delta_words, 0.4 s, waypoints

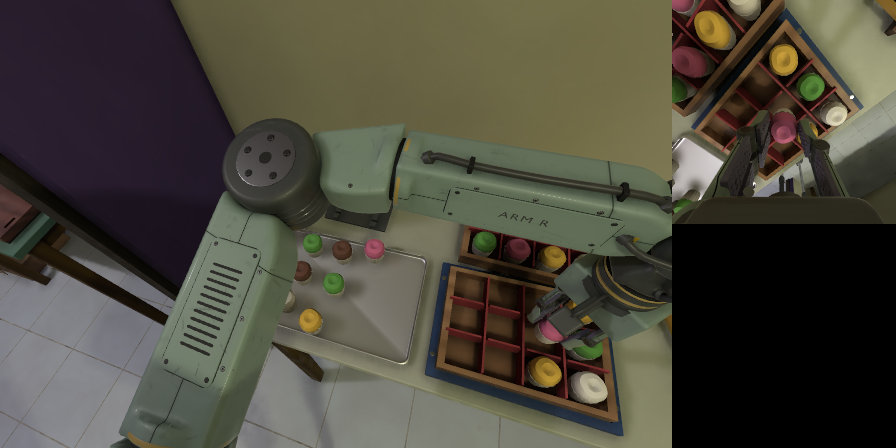R 261 487 136, -1 100 0, 45 0 -89, 37. Base. Camera 584, -10 82 56, 99 12 0

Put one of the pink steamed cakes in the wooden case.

R right 2 down 42 away 2 tipright 1 close 1 B500500500
